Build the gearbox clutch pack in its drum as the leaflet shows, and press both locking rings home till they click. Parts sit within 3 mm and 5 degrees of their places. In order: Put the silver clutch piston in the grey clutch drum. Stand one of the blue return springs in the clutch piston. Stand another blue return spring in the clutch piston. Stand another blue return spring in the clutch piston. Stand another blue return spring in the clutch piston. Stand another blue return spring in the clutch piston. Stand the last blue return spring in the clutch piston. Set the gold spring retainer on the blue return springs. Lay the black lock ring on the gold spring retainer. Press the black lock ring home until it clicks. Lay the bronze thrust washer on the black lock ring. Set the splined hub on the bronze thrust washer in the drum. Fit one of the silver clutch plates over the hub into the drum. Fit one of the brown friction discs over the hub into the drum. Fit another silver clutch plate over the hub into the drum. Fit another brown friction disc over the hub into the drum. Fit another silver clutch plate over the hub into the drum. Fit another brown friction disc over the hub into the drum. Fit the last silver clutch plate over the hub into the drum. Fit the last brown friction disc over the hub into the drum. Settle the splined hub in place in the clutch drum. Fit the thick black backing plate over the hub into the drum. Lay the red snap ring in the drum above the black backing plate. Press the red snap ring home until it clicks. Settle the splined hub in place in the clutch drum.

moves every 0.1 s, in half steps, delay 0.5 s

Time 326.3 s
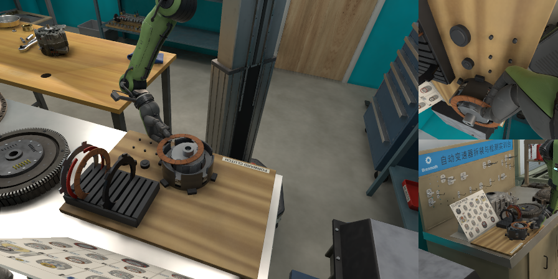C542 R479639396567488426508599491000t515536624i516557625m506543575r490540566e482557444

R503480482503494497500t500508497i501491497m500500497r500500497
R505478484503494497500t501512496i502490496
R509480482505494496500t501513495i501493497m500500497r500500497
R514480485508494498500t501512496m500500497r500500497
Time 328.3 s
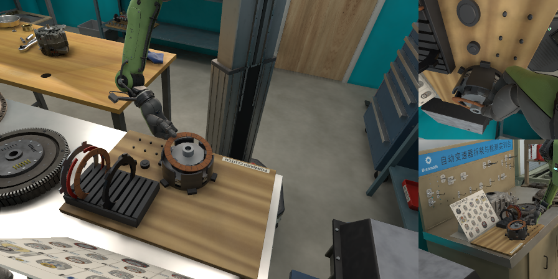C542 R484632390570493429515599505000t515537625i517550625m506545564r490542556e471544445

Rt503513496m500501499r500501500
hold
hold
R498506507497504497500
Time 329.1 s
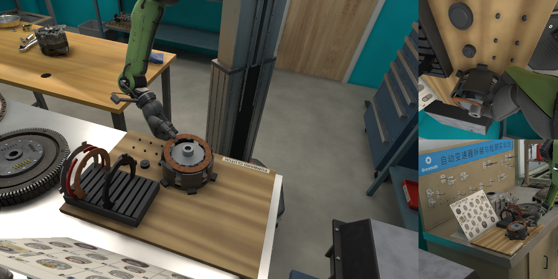C542 R484634391568492427516599504000t516537625i517550625m506546563r490543556e473547446

R502514508496506495500
R502512506497506497500
R499510504
R499508504500504500500
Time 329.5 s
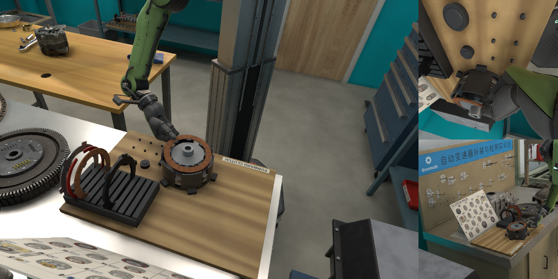C542 R484635391564486425519598499000t516537625i517550625m506546563r490543556e478552446

R499510503503502503500
Rt503513495i501496498
hold
hold
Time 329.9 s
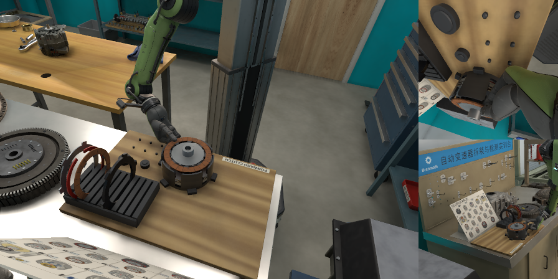C542 R485638392560481422523597494000t516537625i517550625m506546563r490543556e484558444

R496502501506498505500
R494502500509496510500
R493504498515496514500
R492504496521496519500
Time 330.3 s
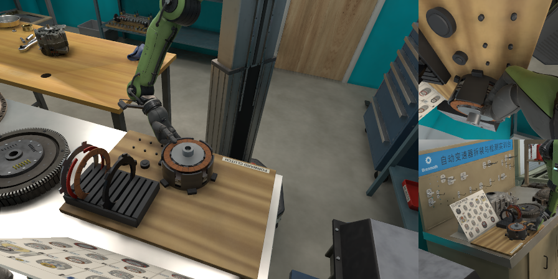C542 R485640392559483421522597495000t516537625i517550625m506546563r490543556e485559444

R494502495524498522500
R495502497524500522500
R498500501521500521500
R499498504518500517500
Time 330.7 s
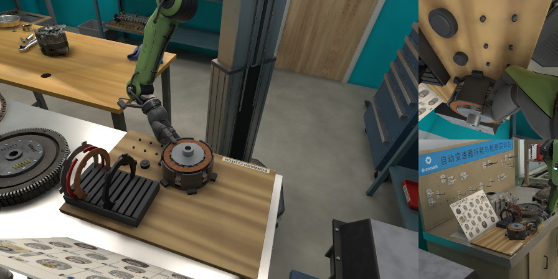C542 R484640391560488421518598499000t516537624i518550625m506546563r490543556e482556445

R501498504511500509500
hold
hold
hold
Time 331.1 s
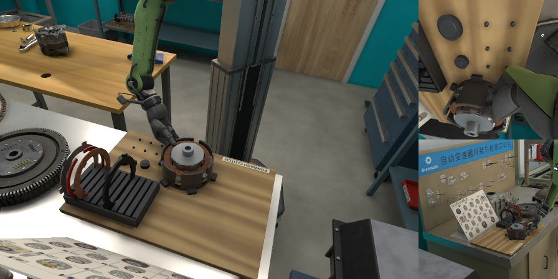C542 R484641391562509422504599514000t516536625i518548625m506546563r490543556e472545448

hold
R497498503501498502500t501507498i500499500
R495494506501496502500t500499500i500501500
R492492509t500498500i500501500
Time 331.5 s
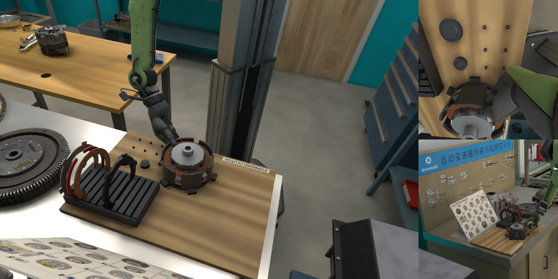C542 R484641391561520423496597522000t516536624i518549625m506546563r490543556e468539448

R491494511500498500500t500497500i500502501
R488496514t500497499i499504501
R485498517499498498500t500494499i498513501m500499503r500499502
R482490516499496498500t500496500i498514500m500498507r500499505
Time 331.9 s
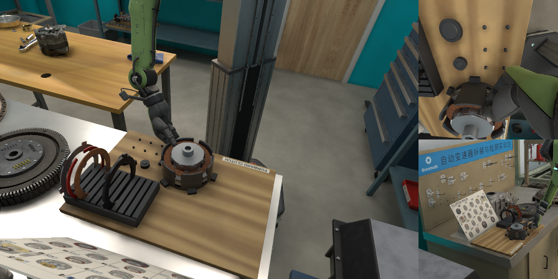C542 R484641392561520424496597522000t516536624i518549625m506546563r490543556e468539448

R481476514499490496500t499500501i498509500m500498507r500499505
R481454512498480492500t499504501i499503500m500499505r500499505
R484436509496472489500t499504500m500501503r500499505
R489434506496472487500m500500502r500499504
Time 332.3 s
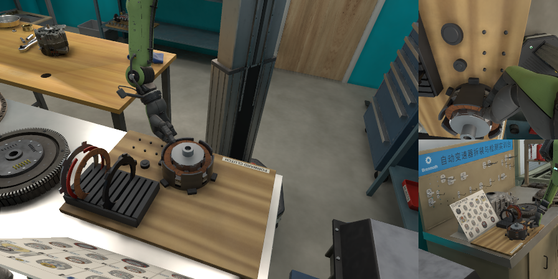C542 R482640394563521425495597523000t516533624i518550625m506546563r490543556e467537448

R494442506498474488500m500500502r500499503
R495466506m500500502
R499488503499494496500m500500502
Rm500500502
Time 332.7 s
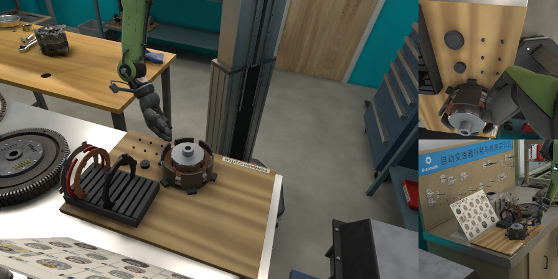C542 R478635397569518430496598522007t515530625i515562626m506543570r490542561e464533447

hold
hold
R502500499t500495501i500507501m500500504
Rt500482503i501521503m499503521
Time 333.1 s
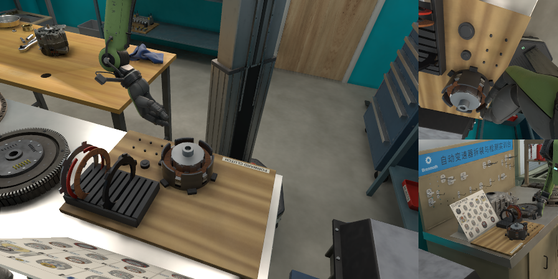C542 R477623399581512443500598520004t515533624i516561626m506543572r490540565e460526442

Rt500466501i503533501m498524542
Rt500462498i507534498m499554545
Rt500472496i506525496m501554528
Ri505513497m502540508
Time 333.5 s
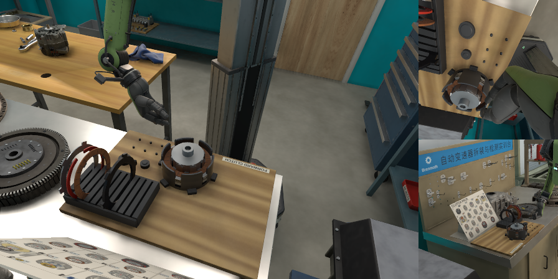C542 R477623399581511443501598519004t515533624i515561626m506543574r490540566e461526442

Rm502517499
hold
R497500499502502499500t500503501i501496501m500495500
R491500490511512494500t500511501i500489501m500487500
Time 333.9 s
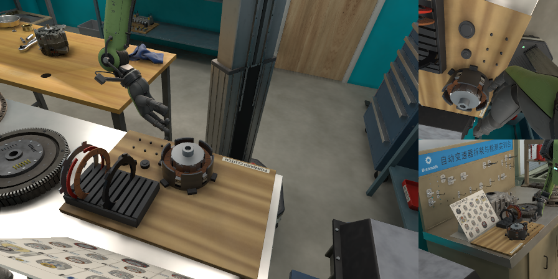C542 R477623399581511443501598519076t515497625i520598627m504579624r490540566e460526442

R481500481521522487500i500486501m500487500
R474496472530530482500t500512500i500489500m500488500
R469494470538534480500t500510500i500489500m500488501
R469492468542536480500t500512500i500489500m500488500
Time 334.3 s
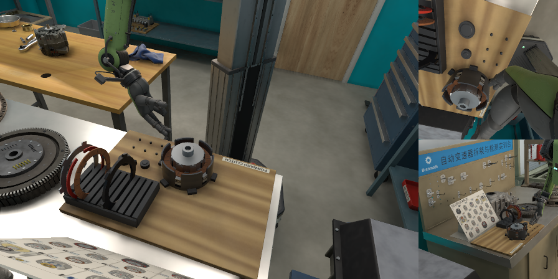C542 R477623399581511443501598520096t515488623i523606624m507605625r490540566e460526442

R469490468543536482500t500513500i500489500m500488500
R469488470543536482500t500511500i500489500m500488500
R469488470543536482500t500510500i500488500m500488500
R472486471541536483500t500509500i500487500m500488500
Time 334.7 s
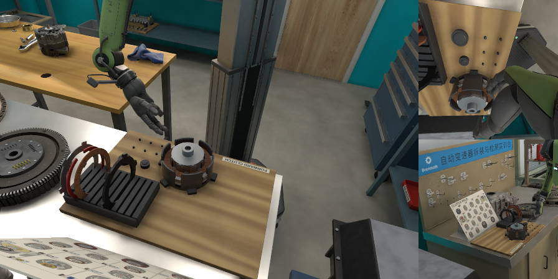C542 R472623394572514432515593535073t515502624i524590626m506589625r490540566e461526440

R474486471541536485500t500510500i500487500m500487500
R473484469541536485500t500510500m500494500
R473482469541536485500t500511500i500493500m500494500
R473482469542538487500t500502499i500497499m500497499
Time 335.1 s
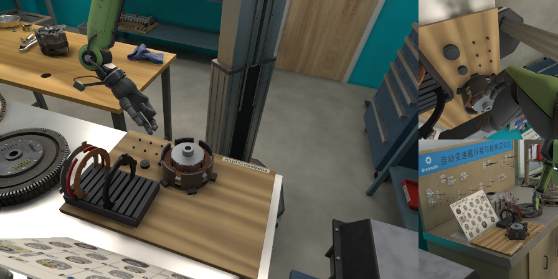C542 R465621387555529421539574554044t515516625i524576626m506574626r490540566e460524434

R476480470542538487500t501505498i500494498m500494498r500500499
R478480469540538487500t500502500i500499500m500499500r500500501
R478478469539540490500t500505500i500498500m500499500r499500500
R478478469539540490500t500507498i499497499m500498499r500500498
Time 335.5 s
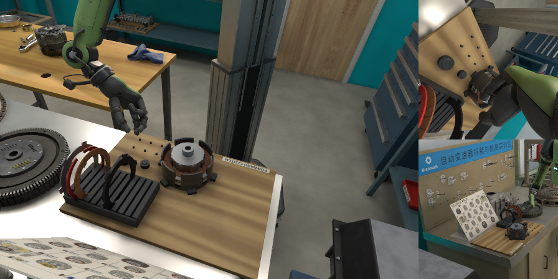C542 R458619381538548421562551560019t515528625i524562626m506561626r490540566e460521427

R478476471539540490500t500502500i500501500m500501500r500500501
R478474469539542490500t500501500i500501500m499500500r500500501
R480472469537544492500t500503500i500499500m500499500r500500499
R480472471537544492500t500499501i500501501m500501501r500500501
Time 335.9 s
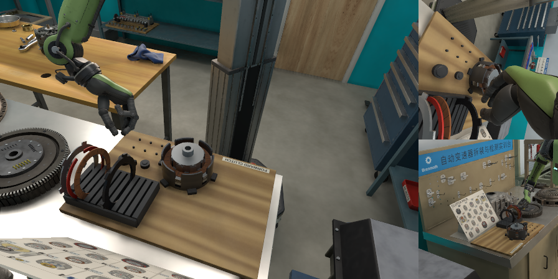C542 R452615373520570432583524550009t515533624i524558625m506557625r490540566e460518419

R483470472538544494500r500500501
R483470472536546495500r500500501
R483470474534546495500
R486472477530540497500
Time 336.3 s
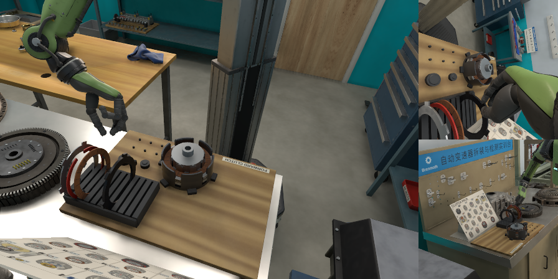C542 R447611368509585448595508530006t515536624i523557625m506557625r490540566e461517414

R488476483525534498500
R494486489514520498500
hold
hold
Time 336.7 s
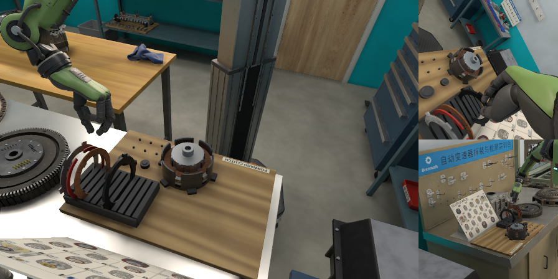C542 R443605363499596471600500498007t515536624i523558626m506558625r490540566e462514409

hold
B500500496
B500500483
B500500469
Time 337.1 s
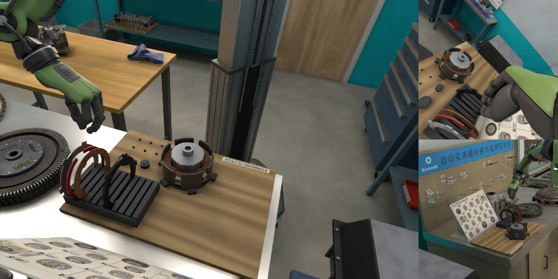C542 R441601360497599486597500478007t515536624i523558626m506558625r490540566e463512405

R497500505500500500500 B500500467
B500500479
R500500500
hold
hold
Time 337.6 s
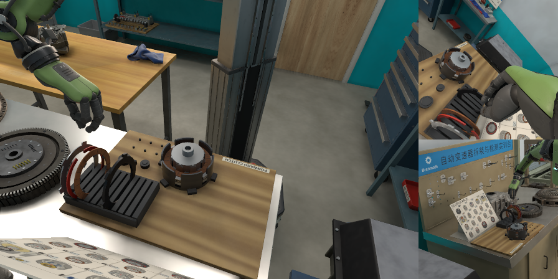C542 R439601362497599486597500476007t515536624i523558626m506558625r490540566e462512407

hold
hold
hold
hold
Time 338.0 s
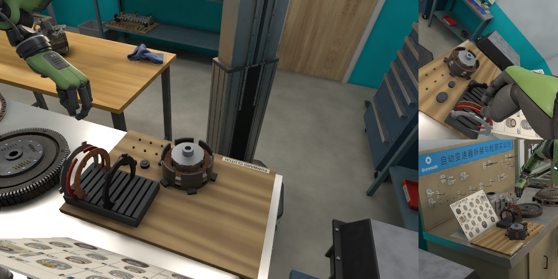C542 R430601372496599486595500470007t515536624i523558626m506558625r490540566e457513414

hold
hold
R500506500e500506500
R500522500e500522500
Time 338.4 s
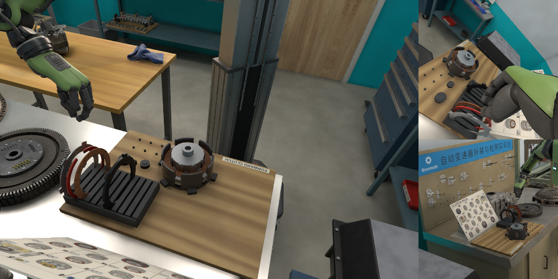C542 R431601371496599486595500470007t515536624i523558626m506558625r490540566e458512413

R500536500e500536500
R500542500e500542500
R500538500e500540500
R500526500e500526500
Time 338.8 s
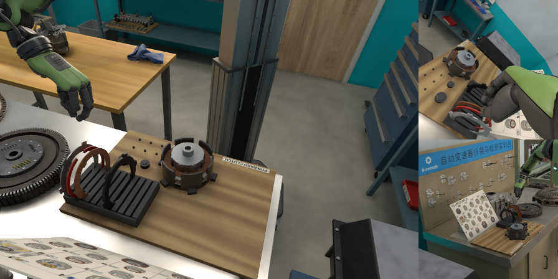C542 R431601371495599486595500470007t515536624i523558626m506558625r490540566e458512413

hold
hold
hold
hold
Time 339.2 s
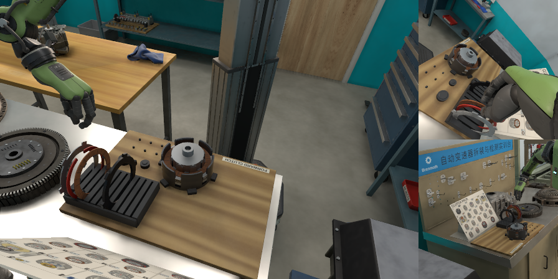C542 R431608371496599486595500470007t515536624i523558626m506558625r490540566e458519413

R500500500
R500504500496500500500
R497514499486498502500
R497524497477498503500
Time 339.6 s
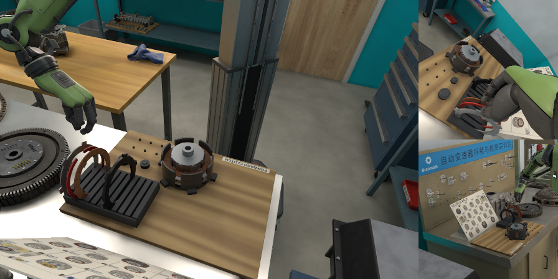C542 R431611371496599486595500470007t515536624i523558626m506558625r490540566e458522413

R498530496471498503500
R498532496468498502500
R499526498471498503500
R500520500477498503500
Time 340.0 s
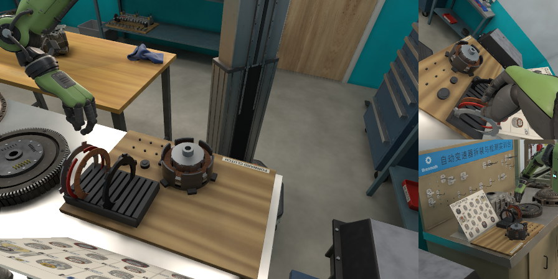C542 R431611370496599484595499470007t515536624i523558626m506558625r490540566e458523414

R500512500486500502500
R496508502490500502500
R493504503491500504500
R493506503491500504500
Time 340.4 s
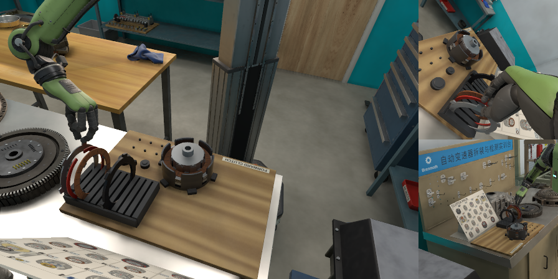C542 R431618369494593464596495472007t515536624i523558626m506558625r490540566e458530419

R496508500488502503500
R497512499486502503500
R501516497484502504500
R501516497487502505500
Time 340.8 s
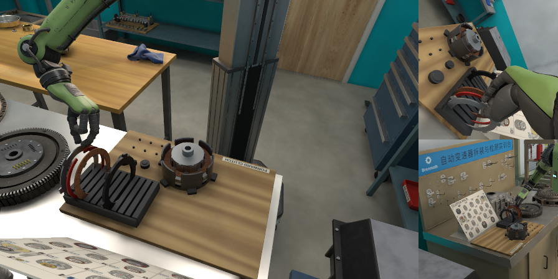C542 R430620369493588454596494474007t515536624i523558626m506558625r490540566e460536421

hold
R500504500m500501500
R499504498500500500500
hold
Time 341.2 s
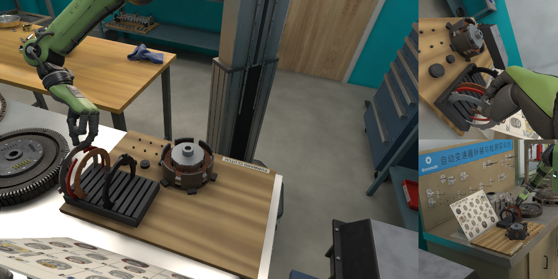C542 R429622368491584446596494473007t515536624i523558626m506558626r490540566e461540422

hold
Rt500505500i500494499m500496500
hold
Rt500505500i500499500m500501501
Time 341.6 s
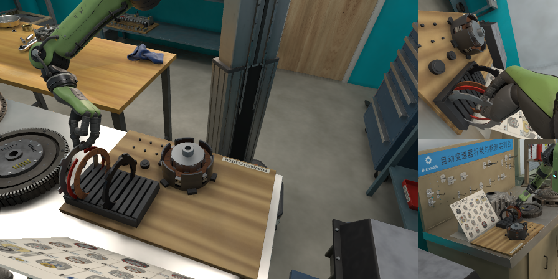C542 R429623368489581442596494473007t515536624i523558626m506558625r490540566e463543423

Ri500498500m501500500
Rt500504498i499496499m500498499r500500499
Rt501508497i499493498m500495498r500500497
R498502496503500501500t501512495i498491496m499493497
R495492493513502499500t503523489i497485493m499488494r500500497
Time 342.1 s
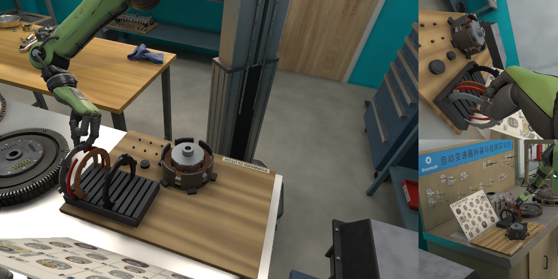C542 R429623368489580442596494474002t515539625i524556626m506556625r490540566e463543423

R493480488523502499500t505535480i495480490m499483490r500500497
R496468484534502499500
R502460488540504497500i494480490m499483490r500500497
R505452491537504496500t505534480i494480490r500501497
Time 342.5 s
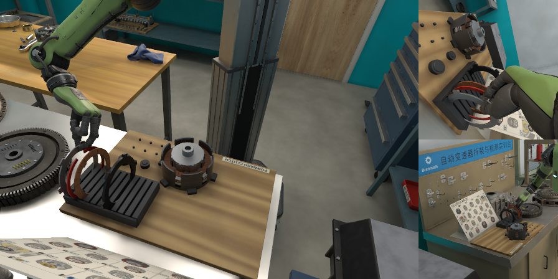C542 R429623368489580442596494474000t515541624i524556626m506556625r490540565e463543423

R507448491533502495500t504532482i495481491m500485492
R504442488528500495500t503528485i495483492m498487493r500501497
R500434489527500491500t504529484i496482492m499486492r500501498
R498428496527500491500t506532481i499479490m501485491r500501498
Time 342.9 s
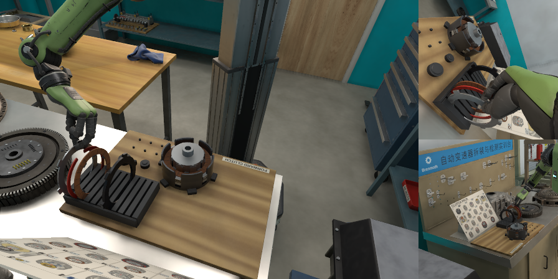C542 R428620366490588454596497472000t516543623i525554625m505554624r490540561e460536420

R500424500527500491500t506534480i499477489r500501499
R501422502525502492500r500501499
R502424504522502491500t504533481i496478489m501485491
R507434506520504490500
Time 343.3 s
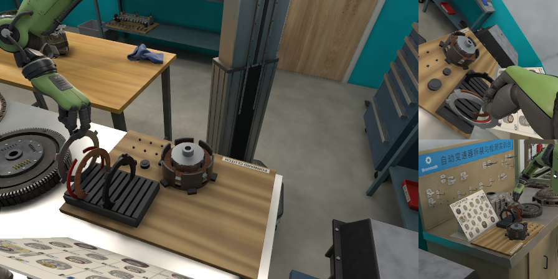C542 R429610365492597478595500470000t514543623i520555625m504554624r490541558e458524413

R516448508520506485500
R537468511519508477500
R553484508516508470500
R566496492511508468500
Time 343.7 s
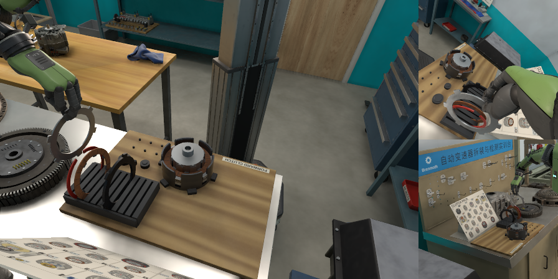C542 R429594365499600497595500469000t515543623i524554626m504554624r490543556e460518406

R574502474504510468500
R580504458502510469500
R580504452502508473500
R574518459490498480500
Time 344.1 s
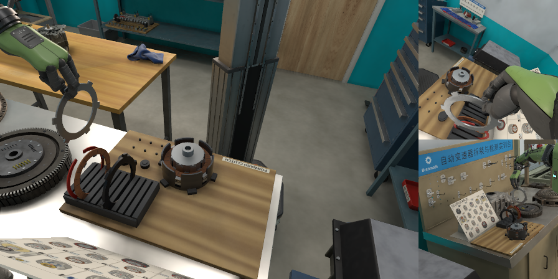C542 R433583367511599511594494465000t516543623i525554625m506554624r490543555e461516403

R561536475474486489500
R542548496460478497500
R522554512451476503500
R511554521448476506500
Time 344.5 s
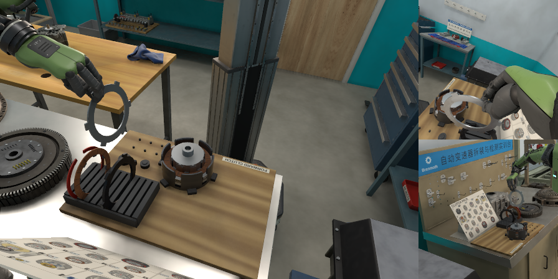C542 R452583361537592515586472458000t516543623i525554625m506555624r490543555e462519402

R507548523448476506500
R506542521448478504500
R507540523445482503500
R507536523444484501500
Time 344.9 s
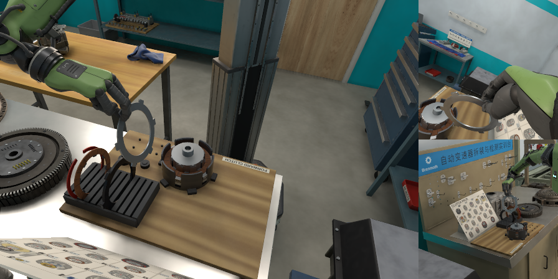C542 R463590356542591503587461471000t516543623i525554625m506555624r490543555e462520403

R505532524444486499500
R508530525444486499500m498482490
R509528527444486501500
R510524529446486505500
